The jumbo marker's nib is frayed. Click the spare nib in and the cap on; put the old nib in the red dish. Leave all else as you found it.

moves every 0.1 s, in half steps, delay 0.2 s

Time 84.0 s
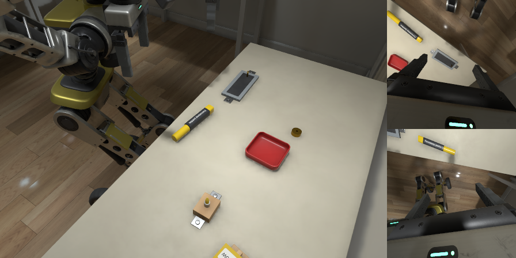C547 R471589383500600500484500401110e403553365 L515592438500600500516500599110e485551502

hold
B502500496
B508500484
B515500468
B522499454
R498500499 L499500497 B528498443
B532498435
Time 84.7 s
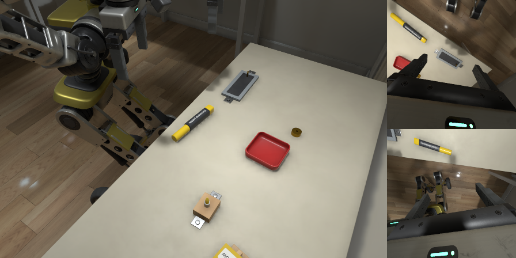C547 R469589379500600500478500402110e401553365 L517592431500600500522500597110e490551499

B534498430
B534498430
B532498433
B528498441
B523499451
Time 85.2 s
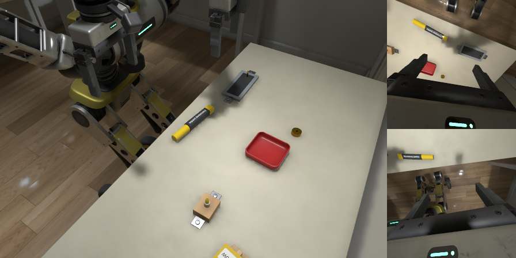C547 R461589364500600500454500411110e393553368 L521592402500600500546500589110e511551475

R500500500 B517499464
B510500479
L502500501
R502500501
L501500503
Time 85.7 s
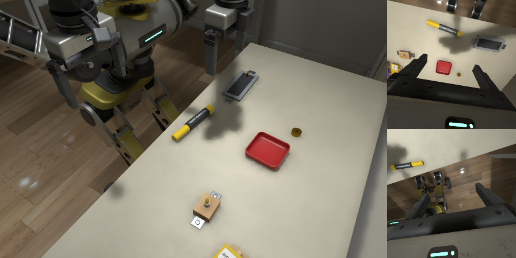C547 R456589357500600500442500419110e387553371 L520592386500600500558500581110e522551457

R500500500
hold
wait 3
R499500497501500498500
R497500493502502497500
R494500491503506492500
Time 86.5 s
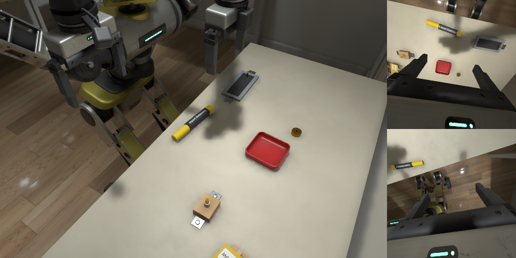C547 R456589357500600500442500418110e387553371 L520592387500600500558500581110e522551458

R493500488505508489500e480514501
R492502483507508486500e477518502
R490502479508510484500e473526497
R488504475511512481500e470534494
R490506472513512477500e467540492
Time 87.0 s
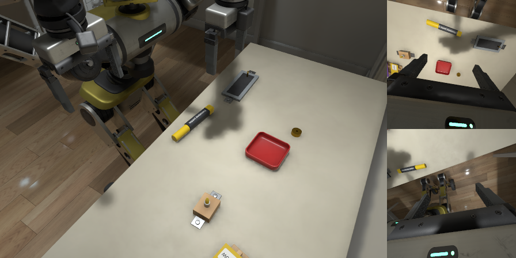C547 R454589354509600504438508422110e383556370 L520592387500600500558500581110e523551458

R491508470514512476500e466544489
R492510468515512474500e467550488
R493514467516512472500e469556484
R499518466519512472500
R506522466520510470500
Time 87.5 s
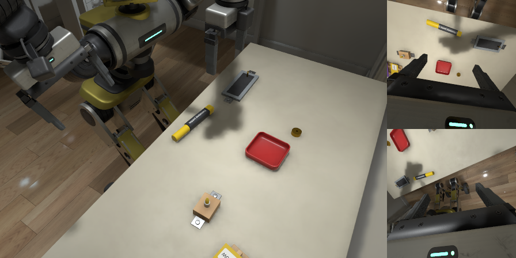C547 R452591347531594514434532432110e375568368 L520592387500600500558500581110e523551458

R512524467520508470500e488566475
R518526469521506473500e496566471
R527528470522504474500e503566466
R539528473521502476500e513560463
R548526479520500477500e518560462
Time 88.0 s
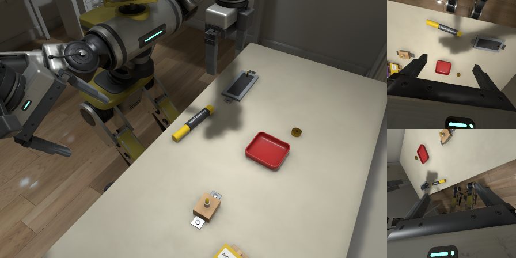C547 R454597337557578527442561446110e370586361 L520592387500600500558500581110e523551458

R556524484518498481500e527552460
R563522489517496482500e536544457
R568522495514494486500e539534459
R572516500512492489500e544522459
R573512506508492491500e548514460
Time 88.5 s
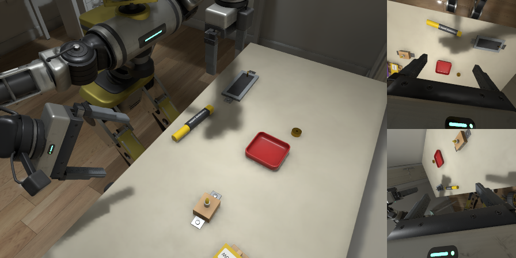C547 R468604332571558541457581460110e376601350 L520592387500600500558500581110e522551458

R575510509506492494500e552510465
R573506513502492497500e553498468 Le498498499
R569504512500494500500e551490474
R570500513496494502500e554478476
R565502514493496503500e545470482
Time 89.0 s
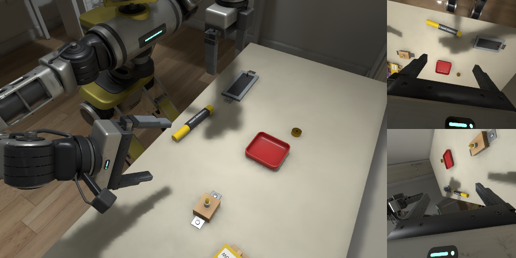C547 R487608334571549551466587463110e389605341 L520592387500600500558500582110e522551458

R553502511493498503500e538472487
R545500508492498504500e535470490
R540500505489500505500e531466494
R532496502489500505500e526464498
R526496501489502505500e522466500
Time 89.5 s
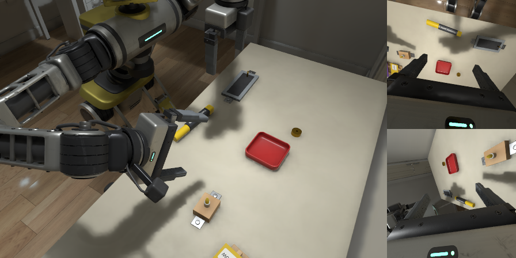C547 R503608337567554551465583457110e402597335 L520592387500600500558500581110e522550458

R523498498491502503500e519472501
R519498496491502503500e516476501
R515496496492502502500e511480502
R511496495494502501500e508482503
R507498497496502502500
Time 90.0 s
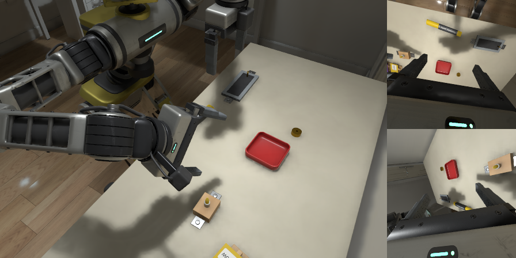C547 R511607337565561544462577450110e408589335 L520592387500600500558500581110e522551458

hold
R500500500
hold
hold
R500498500495500504460 L497508501500492500460
R502494501493500507460 L493518500500484500460
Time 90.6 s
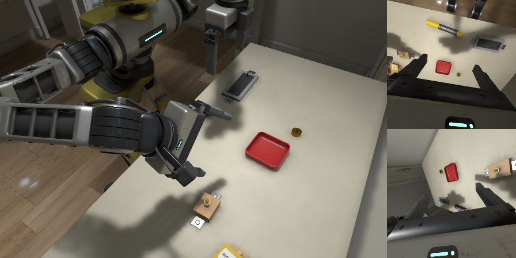C547 R512606336565563541460575448110e409586336 L520592387500600500558500581110e522550458

R502488504490498515460 L486532500500470500460
R499484504484496523460 L479544498500454500473
R501480506478496529468 L475556498500442500500
R501478506477496531500e548442518 L469566499500436500500
R501476506476494532500e552440523 L469568499500432500500e476490496
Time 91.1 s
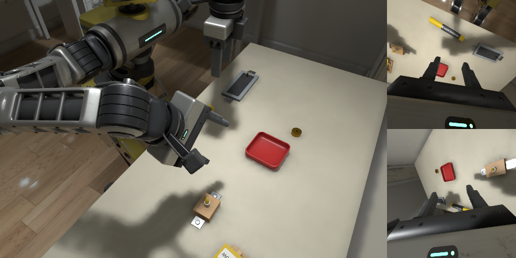C547 R513604337557574537453566441056e414581336 L517599387500600500538500592042e522550458

R498476506476494532500e556444528 L469568499500430500500e474492492
R498476506478496533500 L469568499500432500500e488502489
R499474504477496535500 L469568499500432500500e500510486
R499472504476494532500 L471566497498432499500e501512484
R499474504477494531500 L472562498498434499500e502514482
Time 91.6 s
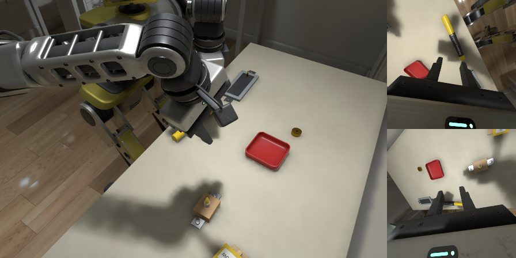C547 R512598338530593520441535427038e428566343 L509617386500600501476499597042e517549456

R498478503479496527500 L476552501499444502500e501514484
R501482503486498522500 L483538501499456502500e504514486
R500488500491498513500 L488522499500472500500e504510491
R500496500496498507500 L494510498500486500500
hold
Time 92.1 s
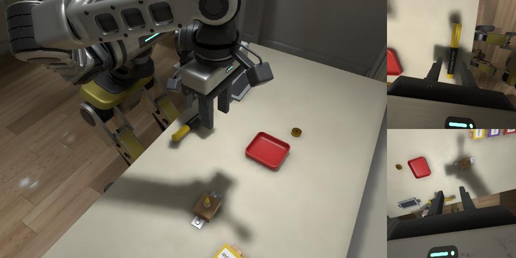C547 R512591339503600502439503421038e443557352 L502633386500600500428500570042e518552452

R500500500499500502500
L500498500500500500500
hold
hold
hold
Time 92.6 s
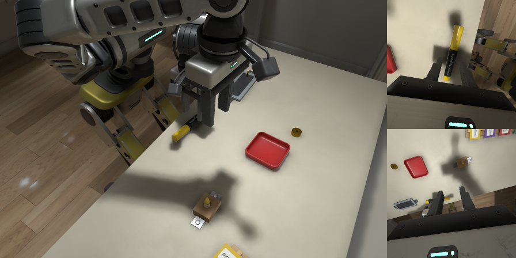C547 R512590339500600499439499421038e445556353 L501634386500600500424500565042e518553451

L500510500
L500524500
L502538501e512516489
L501542503e521522487
L500534500e514518490
L500520500e504510493
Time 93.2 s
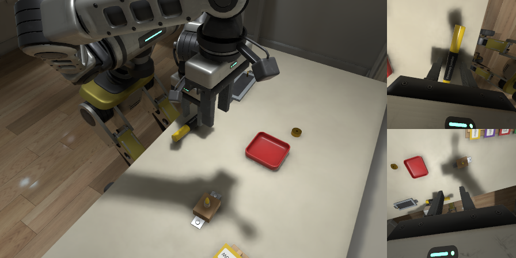C547 R512590339500600499439499421038e445556353 L502640386500600500424500565042e519555450

L500510500
hold
hold
L500500500500500500460
L500500500500500500460
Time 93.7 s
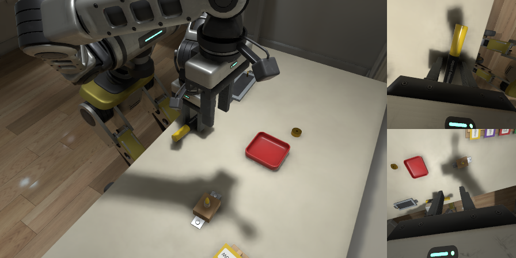C547 R512590339500600500439499421038e445556353 L502644386500600500424500565042e521558448

L500500500500500500460
hold
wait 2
L500488500
L502472501
L509448501
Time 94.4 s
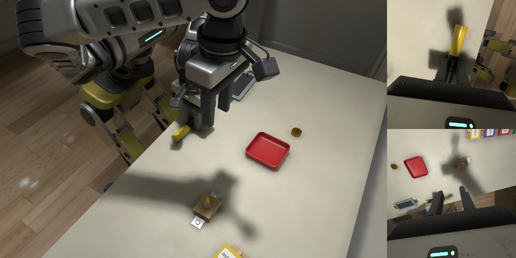C547 R512590339500600499439499421038e445556353 L502644386500600500424500565021e521558448

L515430503
R501500503 L524422504
R502500508 L528428504499498502500
R506500523 L531448501490498508500
R511502541 L530470498479500517500
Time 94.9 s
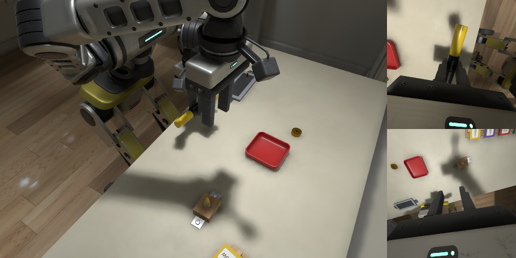C547 R512590339500600500439499421038e445556353 L505629387500600500424500565021e522553454

R516502563 L529486496463500533500e574510569
R520502578 L524492492448500545500
R523502585 L521492490437500554500
R522504587e516482527 L521488490432500558500
R522504582e516480530 L520486492433500557500
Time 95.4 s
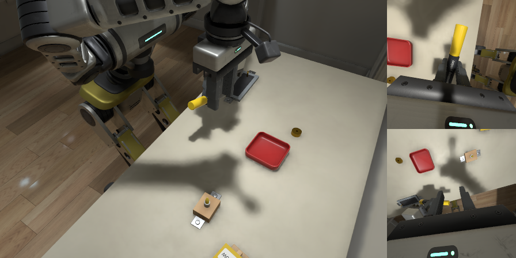C547 R515591353500600499439499421038e446554356 L512621386477594473424500565021e538555470

R519502575e520484528 L521482494436500553500
R518502570e519488525 L522482496441500549500e557654562
R518504567e521490526 L526482498445500547500e534650547
R515504560e519492525 L522484500451500542500e515640532
R511502548 L519488501461500534500
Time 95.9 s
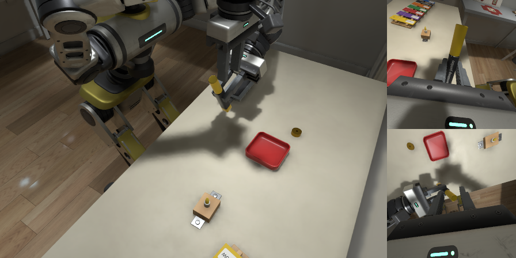C547 R521592374500600499439499421038e451549364 L518617384441540430424500565021e564590493

R508500532 L512492501473500523500
R504500515 L506498502488500511500
L500500500
L498500499500500500500
hold
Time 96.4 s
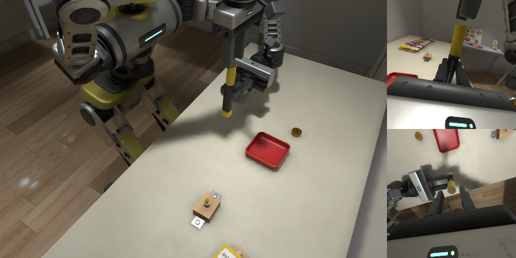C547 R524592386500600499439499421038e455548368 L522614384436500424424500564021e565616498

hold
R500512500
R501528498
R501542498
R501550498
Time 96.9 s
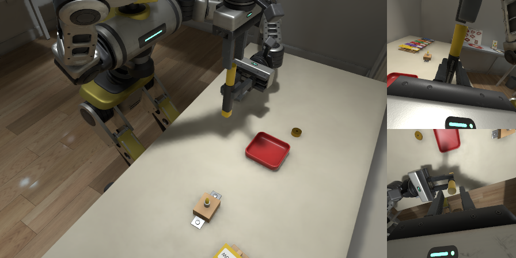C547 R524594386500600500439500421038e455548368 L522614384436500423423500564021e565616498

R500544500e498506492
R500530500e497502498
R499514502
hold
R500500500
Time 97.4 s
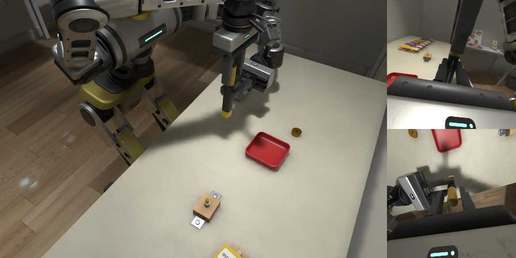C547 R524604386500600499439499421038e455550365 L522614384436501424424500564021e565616498

R500500500500500500462
R500500500
hold
hold
hold
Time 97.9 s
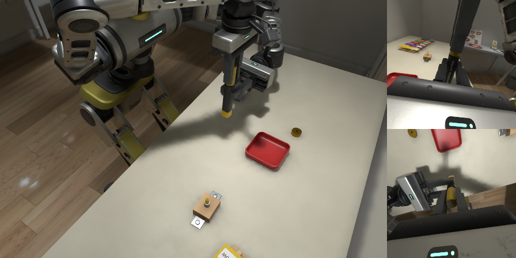C547 R524605386500600499439499421020e455550365 L522614384436500424424500564021e565617498

hold
R500494500
R500486500
R502476501 L500502500500500500500
R502470501
R500460500
R499450497
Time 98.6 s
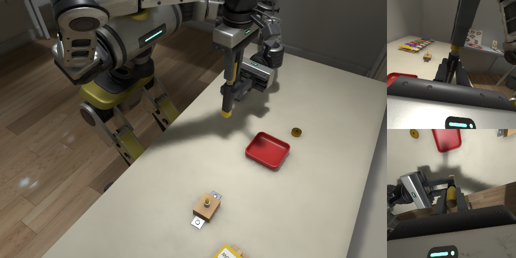C547 R524601386500600499439499421020e455550366 L522614384436500424424500564021e565617498

R500452478
R502464458
R501488433e493506486
R497514421
R488546432
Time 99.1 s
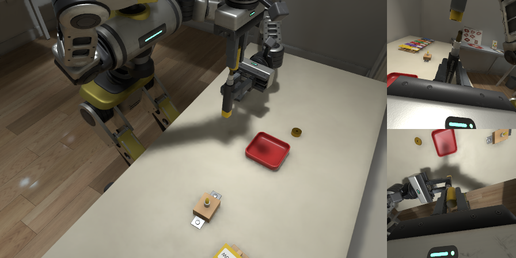C547 R524590379500600500439500421020e455549367 L522614384436500424424500564021e565617498

R481574453
R475592469e467522459
R472602474e468524462
R472604477e472528462
R472602477e477540456
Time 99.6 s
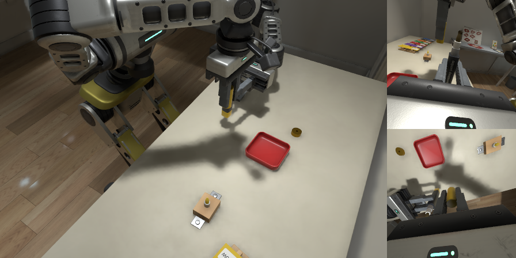C547 R520608365500600499439499421020e449554357 L522614384436500424424500564021e565617498

R471598478e481548453
R474590481
R483564486e490536472
R489538491e493530478
R496516495e496518488
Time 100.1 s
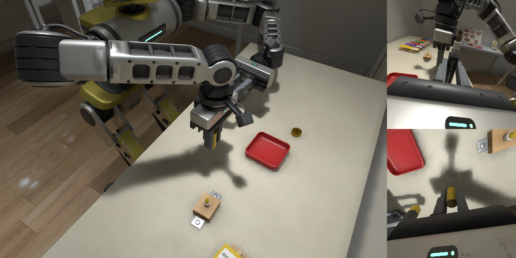C547 R513634359500600500439499421020e443565346 L522614384436500424424500564021e565617498

R498504499
hold
hold
R500506500
R500514500
R500520500
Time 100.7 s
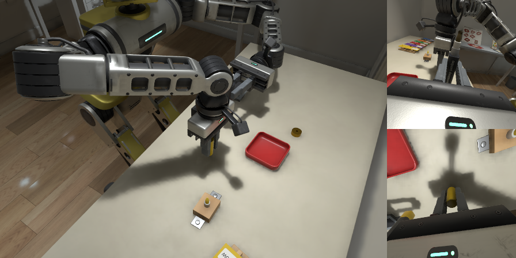C547 R512637358500600499439499421020e443569343 L522614384436500424424500564021e565617498

R500520500
R500512500
R500504500
hold
R500500500500500500514
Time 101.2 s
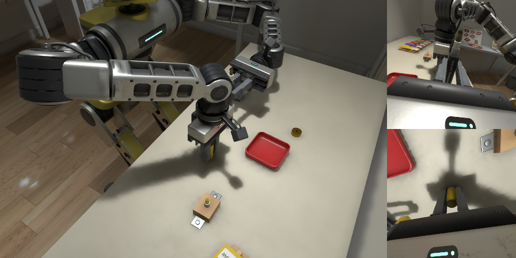C547 R512642358500600499439499421020e443571342 L522614384436500424424500564021e565617498

hold
hold
hold
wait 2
R500480500
R502458501
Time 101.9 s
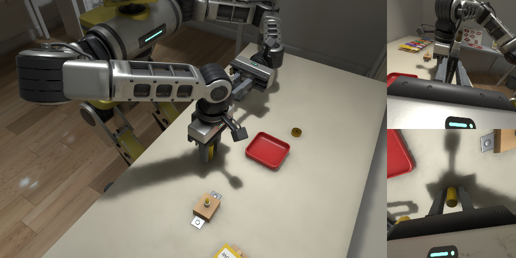C547 R512642358500600499439499421034e443571342 L522614384436500424424500564021e565617498

R502430504
R503408509e494466520
R508402520e501460527
R513404531e511462531
R516406537e518462534
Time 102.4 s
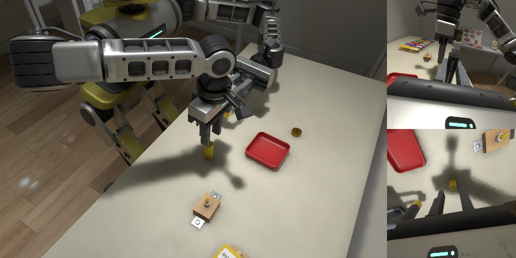C547 R512624360500600499439500421034e442566344 L522614384436500424424500564021e565617498

R518402541500500500493e522462539
R520406542e526466541
R522420546e529470543
R528446559e536474543
R533474573e542482542
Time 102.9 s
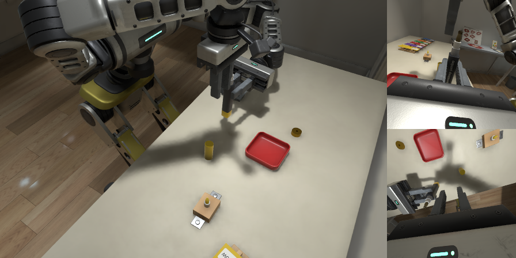C547 R517599370500600499439500421027e447556354 L522614384436500424424500564021e565617498

R530502563e536492533
R521520545
R511534524
R503544507
R501540498
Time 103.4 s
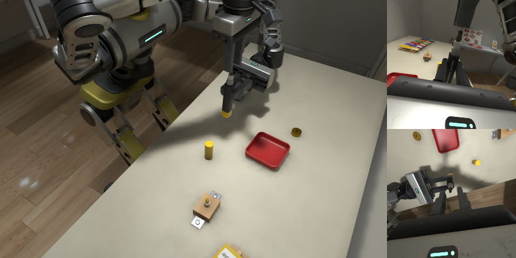C547 R524596386500600499439499421027e456552364 L522614384436500424424500564021e565617498

R499528497
R500514500
R500504500
hold
hold
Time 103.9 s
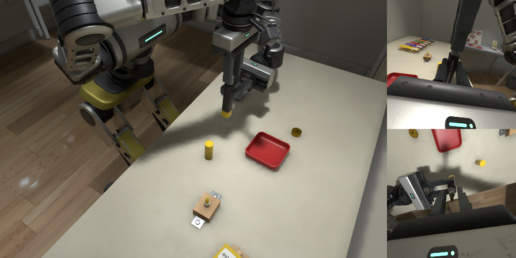C547 R524604386500600499439500421027e457554362 L522614384436500424424500564021e565617498

hold
R497498501
hold
R497498501
R498500499500500500473
R500500500
hold
R500500500
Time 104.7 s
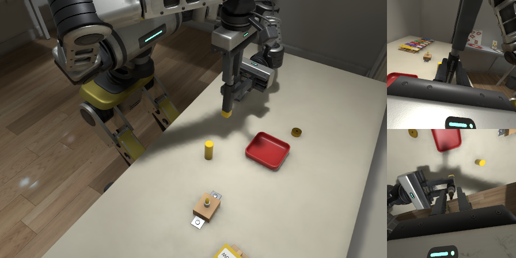C547 R524603386500600500439500421012e456554361 L522614384436500424424500564021e565617498

hold
R500494500
R500488500
R500478500
R500468500e497488512 L500504500500500500500
R500454500e496484517
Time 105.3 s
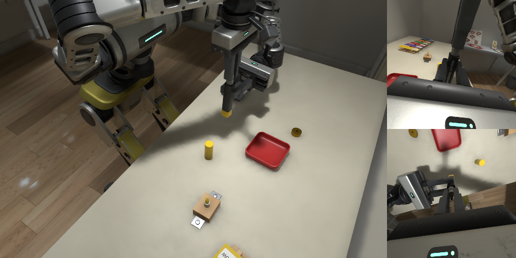C547 R524603386500600499439499421011e456554362 L522613384436500424424500564021e565617498

R501458498
R514466486
R531480472
R543504461498496499500
R549526456497492493500
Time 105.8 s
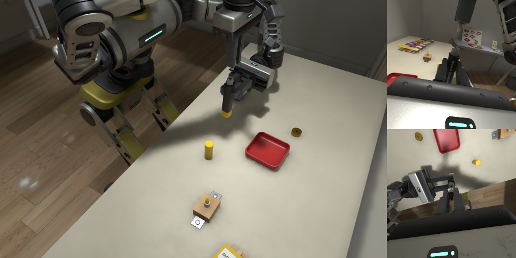C547 R525593384500600499439500421011e457552365 L522614384436500424424500564021e565617498

R549554456496484488500
R545576458494476484500e506528470 L500500500
R545588458493470481500e501530467
R547590459492468480500
R547592459492468480500
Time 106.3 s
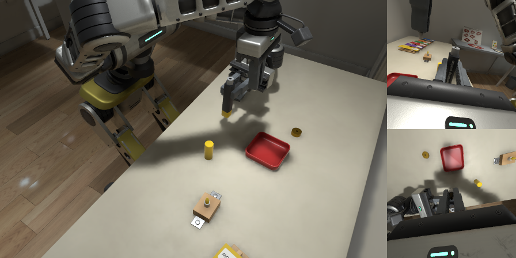C547 R537603373508600497449501414011e463558361 L522614384436500424424500564021e565617498

R547588462494468479500
R541576467494468479500
R532558473492470480500
R520532484492472483500
R511512495496478485500
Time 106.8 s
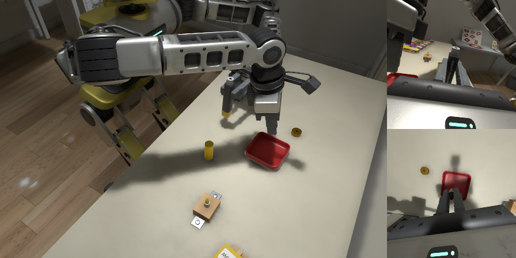C547 R550627363527596496478503403011e464571352 L522614384436500424424500564021e565617498

R504502501497486491500
R502500501498494496500
hold
hold
R500510500e501496503
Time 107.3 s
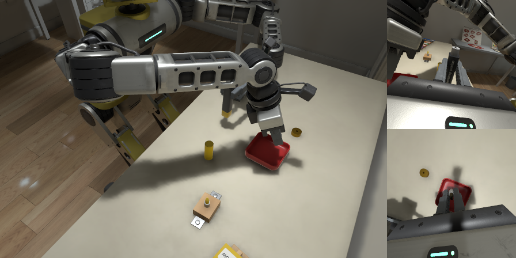C547 R553631361538592497495499400011e461574348 L522614384436500424424500564021e565617498

R502520501
R503532502
R502538501
R502530501
R500516500
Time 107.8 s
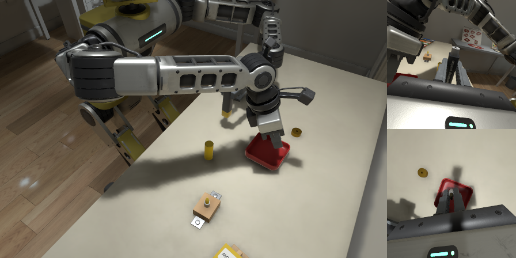C547 R553635361538592497495499400011e462575348 L522614384436500424424500564021e565617498

hold
R500502500500500500516
hold
hold
hold
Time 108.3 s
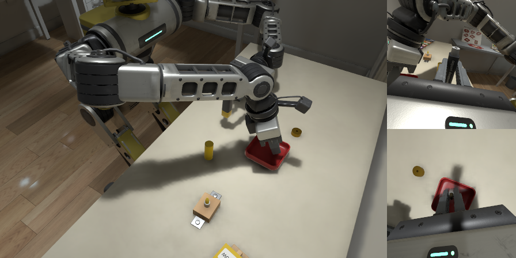C547 R553639361538592498495499400026e463577347 L522614384436500424424500564021e565617498

hold
hold
hold
R500482500
R498464499
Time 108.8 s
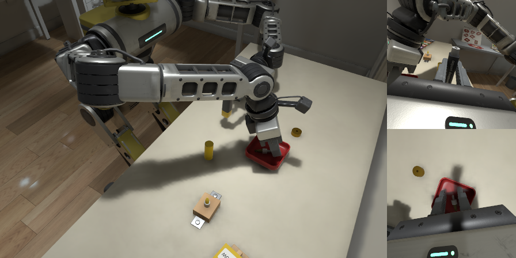C547 R553640361538592498495499400027e463577347 L522614384436500424424500564021e565617498

R488456489
R473462475
R452476456501504503500
R436492441503510507500e442494476
R424498430506518513500e442496478
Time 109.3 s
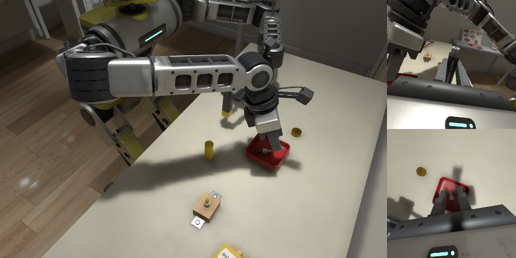C547 R551631358538592497495499400027e459574346 L522614384436500424424500564021e565617498

R421498428506526516500e447498482
R419498427507530519500e452500485
R419498427508532520500e457502488 L500500500
R419498427507532522500e461512486
R422498429506532521500e467518485
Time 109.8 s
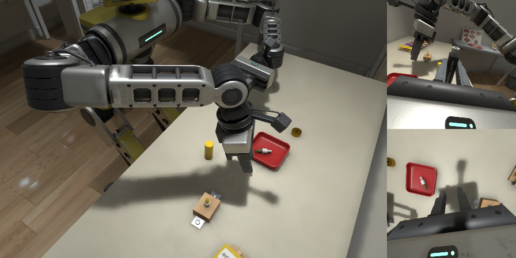C547 R531630340527596496476502403027e444574341 L522614384436500424424500564021e565617498

R433498441506532521500
R451498458507532519500
R471498478506528516500
R488500492504520515500
R497500498502512508500
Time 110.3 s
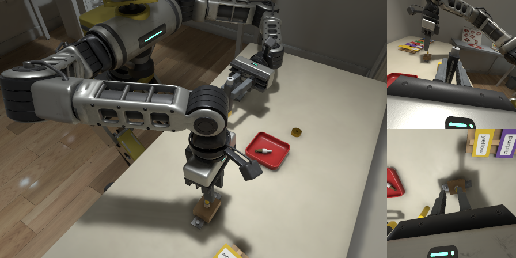C547 R512629323507600497448502415027e437576338 L522614384436500424424500564021e565617498

R500502500501504503500
hold
R502500501
hold
hold
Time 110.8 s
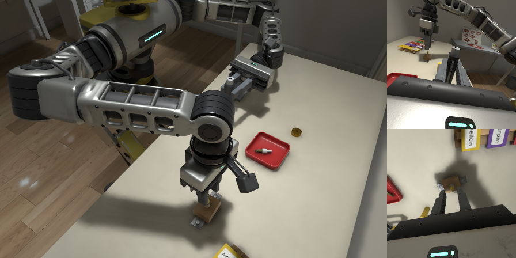C547 R510629322500600499439500421027e439576338 L522614384436500424424500564021e565617498

hold
R498510499
R497522501
R498534499
R500538500
